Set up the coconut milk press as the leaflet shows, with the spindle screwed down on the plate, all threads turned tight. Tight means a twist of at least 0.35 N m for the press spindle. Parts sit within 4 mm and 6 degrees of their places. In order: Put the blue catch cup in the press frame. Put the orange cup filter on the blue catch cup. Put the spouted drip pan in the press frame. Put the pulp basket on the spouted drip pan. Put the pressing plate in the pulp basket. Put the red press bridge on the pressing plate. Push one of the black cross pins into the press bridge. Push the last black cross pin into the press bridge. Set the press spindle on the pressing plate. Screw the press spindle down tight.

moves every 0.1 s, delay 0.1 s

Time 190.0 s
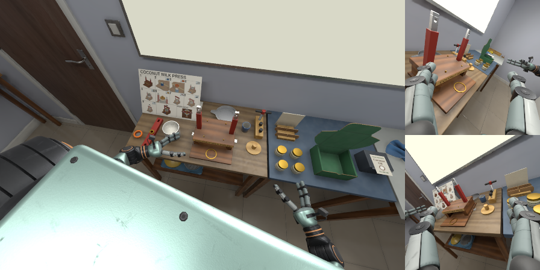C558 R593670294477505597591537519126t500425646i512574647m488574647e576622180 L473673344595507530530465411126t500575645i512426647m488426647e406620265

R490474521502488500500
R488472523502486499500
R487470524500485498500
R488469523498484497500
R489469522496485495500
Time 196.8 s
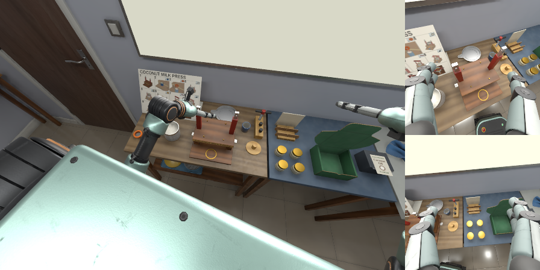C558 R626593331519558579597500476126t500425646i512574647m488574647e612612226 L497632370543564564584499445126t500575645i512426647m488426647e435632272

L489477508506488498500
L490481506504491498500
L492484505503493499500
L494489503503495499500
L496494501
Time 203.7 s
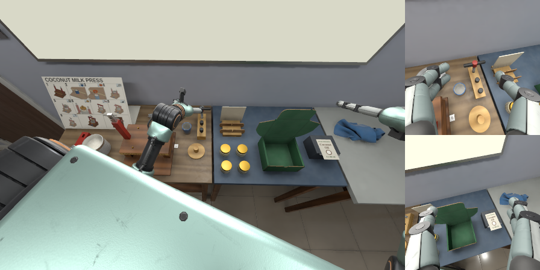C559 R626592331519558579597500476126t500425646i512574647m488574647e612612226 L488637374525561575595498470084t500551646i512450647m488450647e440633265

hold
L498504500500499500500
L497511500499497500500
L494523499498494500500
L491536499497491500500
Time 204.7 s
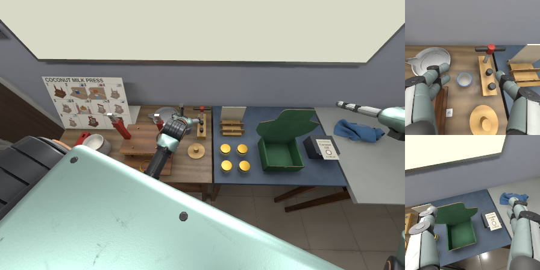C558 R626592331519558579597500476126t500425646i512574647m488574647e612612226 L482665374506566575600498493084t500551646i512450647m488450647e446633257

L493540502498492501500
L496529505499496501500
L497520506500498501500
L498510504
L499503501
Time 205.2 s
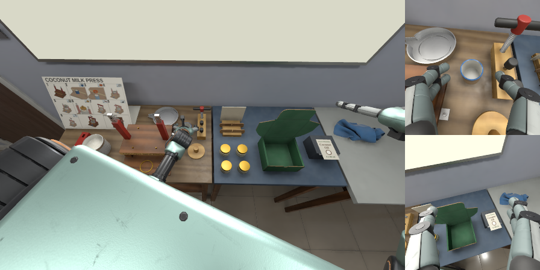C558 R626592331519558579597500476126t500425646i512574647m488574647e612612226 L479682375497567574600500504084t500551646i512450647m488450647e448633260

hold
hold
L499508503t500497500i500501500m500501500
R499499499 L498516507t500488500i500509500m500509500
L498521510t500487500i500511500m500511500
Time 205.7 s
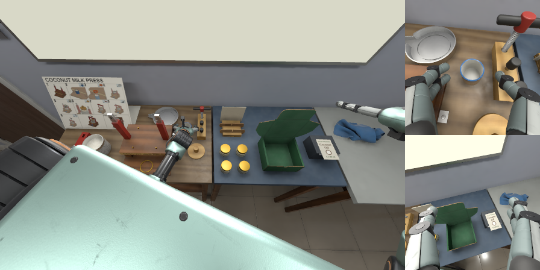C558 R626592331519558579597500476126t500425646i512574647m488574647e612612226 L479684376497567574600500504083t500551646i512450647m488450647e449633261

L499521510t500491500i500511500m500511500
L499518508t500496500i500512500m500512500
L499512505t500490500i500512500m500512500
L499505502t500489500i500512500m500512500
Lt500495500i500503500m500503500
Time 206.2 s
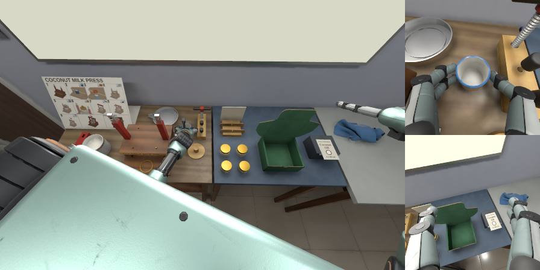C559 R626592331519558579597500476126t500425646i512574647m488574647e612612226 L478693381497567574600500504053t500537646i512467647m488467647e449633267

Lt500495498i500505498m500505498
L499501500t500488497i500510497m500510497
Lt500483495i500513496m500514496
Lm500513497
Lt500482496i500513497m500514497
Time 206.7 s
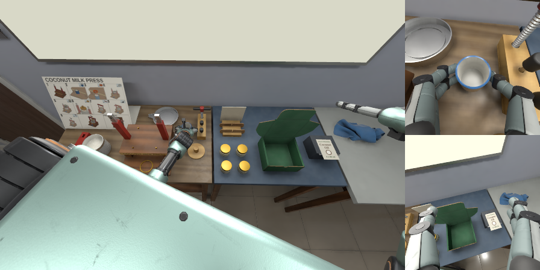C558 R626593331519558579597500476126t500425646i512574647m488574647e612612226 L478694381497567574600500504049t500535645i512469646m488468646e449633267

Lt500483496
L499499499
L499494499
L499488499
L500478497
L501472492500502499500
L503473481500505499500
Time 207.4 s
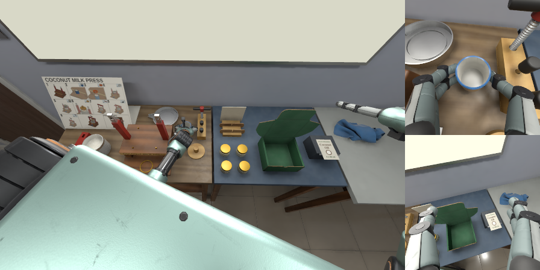C559 R626592331519558579597500476126t500425646i512574647m488574647e612612226 L478688380497567574600500504049t500535645i512469646m488468646e448633264

L503478470500508500500
L503479460500511500500
L503477455501513500500
L501475452501515500500
L500475453500516500500
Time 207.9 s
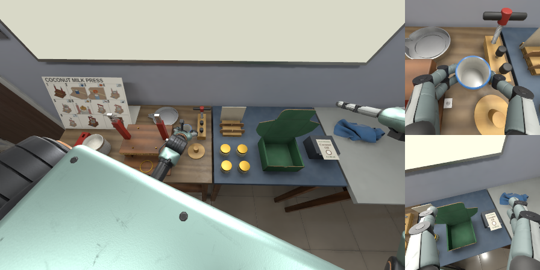C558 R626592331519558579597500476126t500425646i512574647m488574647e612612226 L481676362510567574599500486049t500535645i512469646m488468646e441630244

L499474454500517500500
L498474456500517500500
L497476459500516500500
L497480465500514499500
L498485474500511499500
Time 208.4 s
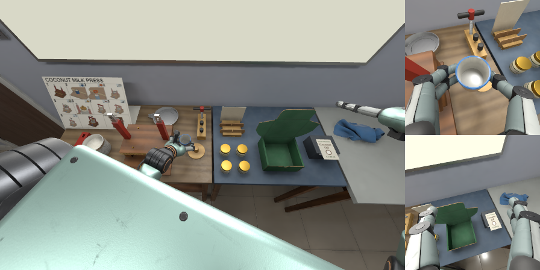C558 R626592331519558579597500476126t500425646i512574647m488574647e612612226 L481664340530567568591500459049t500535645i512469646m488468646e426621228

L498489482500508500500
L499493491500504500500
L499497497
hold
hold
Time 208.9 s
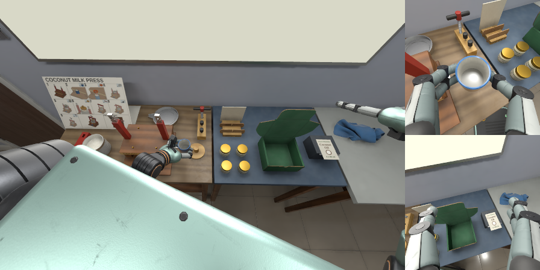C558 R626593331519558579597500476126t500425646i512574647m488574647e612612226 L481660334537567564587500450049t500535645i512469646m488468646e420617227

B500500501
B502502509
B505507523
B508512541
B510516556
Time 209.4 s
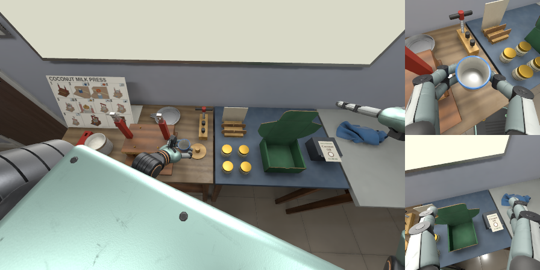C558 R626593332519558580597501476126t500425646i512574647m488574647e610612231 L480659334537567564587500450049t500535645i512469646m488468646e419618228

B512519565
B513521570
B513520571
B512519569
B510516559
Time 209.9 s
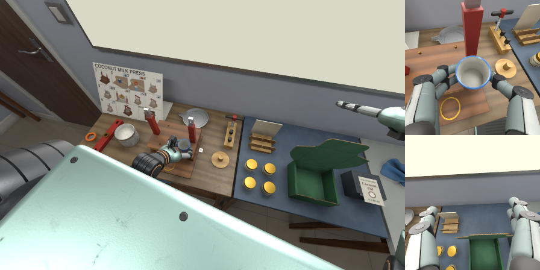C559 R626593331519558579597500476126t500425646i512574647m488574647e611612229 L481660333537567564587500450049t500535645i512469646m488468646e419617225

B508513545
B505508528
B502503512
hold
hold
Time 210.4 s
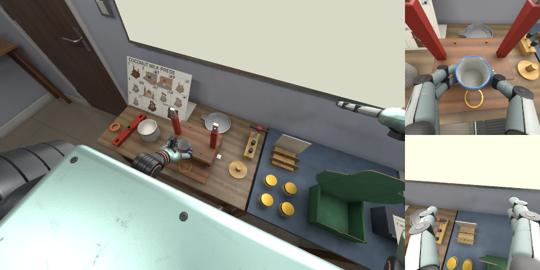C559 R626592331520558579597500476126t500425646i512574647m488574647e613612225 L481660333537567564587499450049t500535645i512469646m488468646e421617226

hold
hold
hold
hold
hold
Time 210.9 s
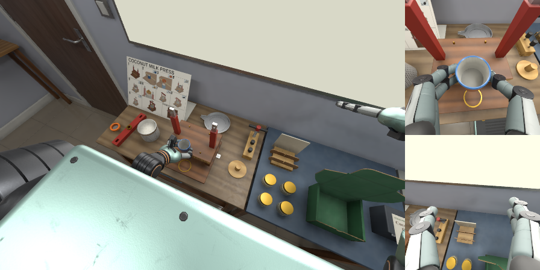C558 R626593331519558579597500476126t500425646i512574647m488574647e612612226 L481660334537567564587500450049t500535645i512469646m488468646e420618227

hold
hold
L499500498
L498503495500501500500
L496508489
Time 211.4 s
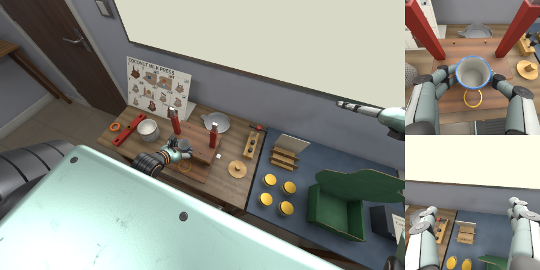C558 R626593331519558579597500476126t500425646i512574647m488574647e612612226 L480660333537567564587500450049t500535645i512469646m488468646e420617226

L492515479499502501500
L489522473499504501500
L492530479499505501500
L496536490500505500500
L500538500500504500500
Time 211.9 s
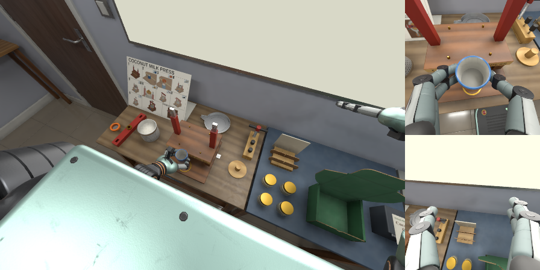C558 R626592331519558579597500476126t500425646i512574647m488574647e612612227 L477670325539568561584500446049t500535645i512469646m488468646e416612221

L502537503500503500500
L502529503
L500520500
L499509499
hold
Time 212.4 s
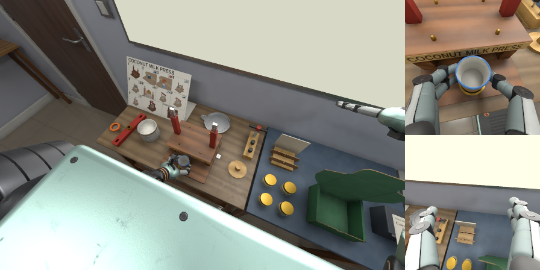C558 R626593331519558579597500476126t500425646i512574647m488574647e612612226 L478686325542568560582500442049t500535645i512469646m488468646e420616224

hold
hold
hold
hold
L499502499
L499504499
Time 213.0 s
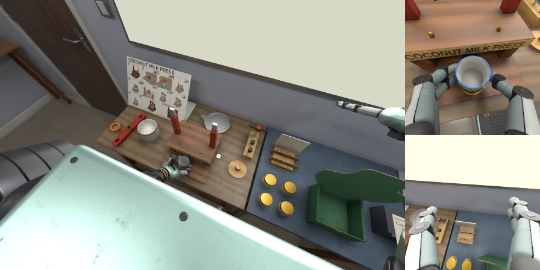C558 R626593331519558579597500476126t500425646i512574647m488574647e612612226 L478687325542568560582500442049t500535645i512469646m488468646e420616225

L499505500
L500505500
L500506499
L499505499
L499503499
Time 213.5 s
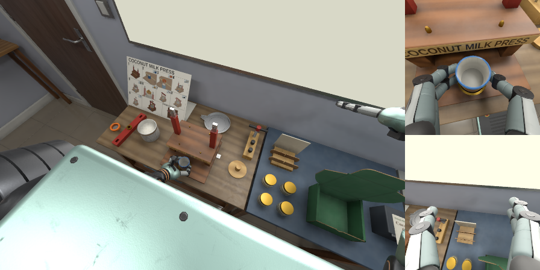C558 R626593331519558579597500476126t500425646i512574647m488574647e612612226 L478690325542568560582500442049t500535645i512469646m488468646e422617225

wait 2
L499500499t500491498i500507499m500507499
L499499499t500501500i500501500m500501500
Lt500501500i500498500m500499500
Lt500502500i500497500m500497500
Lt500503500i500496500m500496500
L499498499t500508500i500491500m500491500
L498493497t500515500i500484500m500484500
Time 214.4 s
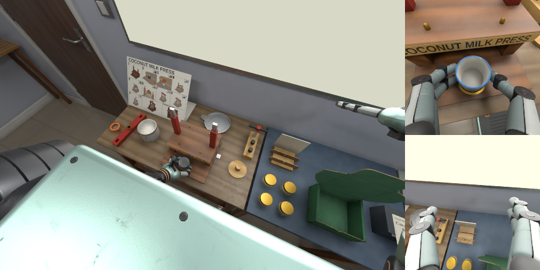C558 R626593331519558579597500476126t500425646i512574647m488574647e612612227 L478691325542568560582500442055t500538645i512466646m488465646e422617225

L496487494t500512500i500486500
L492479490
L487474487499500501500i500496500
L480481487497500504500
L473495490496498507500
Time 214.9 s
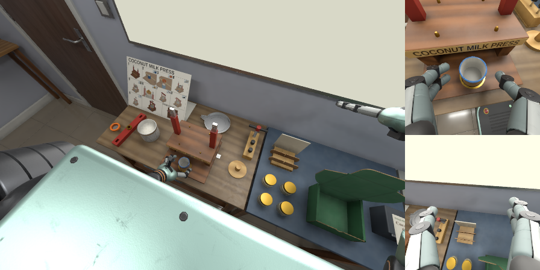C558 R626593331519558579597500476126t500425646i512574647m488574647e612612226 L475683321542569559582500442084t500551645i512450647m488450647e416612222

L463504495495495511500
L457507500495493512500
L453505506495490512500
L453503511496488511500
L452499518497486511500
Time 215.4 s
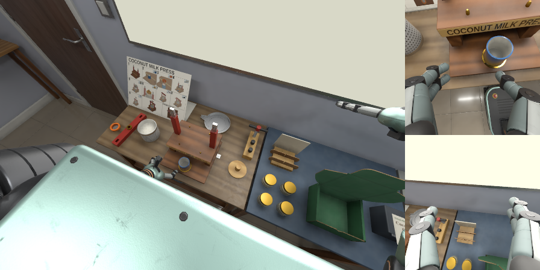C558 R626592331519558579597500476126t500425646i512574647m488574647e612612227 L456684320524580555586510449085t500552645i512450647m488450647e400605228

L452496522498485510500
L451493527499483509500
L452492530500482508500
L453491532501482507500
L455492532501483506500
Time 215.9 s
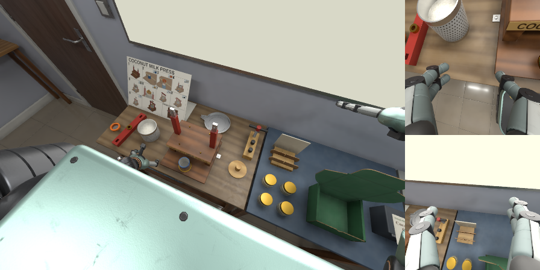C558 R626592331519558579597500476126t500425646i512574647m488574647e612612226 L429682333493583555594524476085t500552645i512450647m488450647e383595253

L455493534502482505500
L456495535503482504500
L456497535504482502500
L457499536504483500500
L456500537505483498500
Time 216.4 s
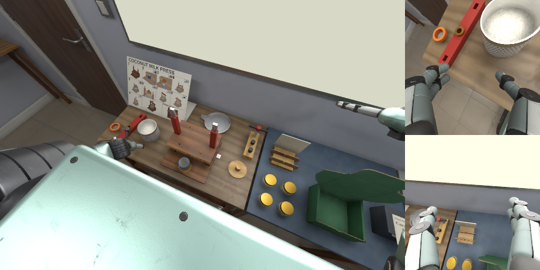C558 R626592331519558579597500476126t500425646i512574647m488574647e612612226 L405680351471580552595530507085t500552645i512450647m488450647e379590270

L457502538506483497500
L458505537507483496500
L460507538507484495500
L460508537508484494500
L463509536508485494500
